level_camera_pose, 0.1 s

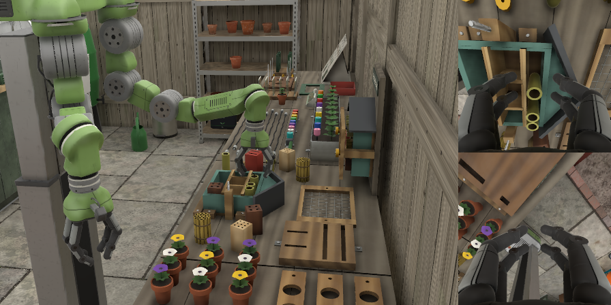R -295 563 929, 1 100 0, -83 1 -56, 20, tips 19 -18 147, 18 18 147, -18 18 146, -18 -18 147. L 67 670 1597, -1 100 0, 98 1 -18, 58, tips 18 37 146, 18 -37 147, -18 -38 146, -18 38 147. Base. Camera 771, -1 35 94, 100 3 0
R426641482501600500417501444020t500500500i500500500m500500500r500500500 L517667649499600500598501482058t500500500i500500500m500500500r500500500 B500500500

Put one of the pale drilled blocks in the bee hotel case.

Rr500499500 L520665655499600501597501477059
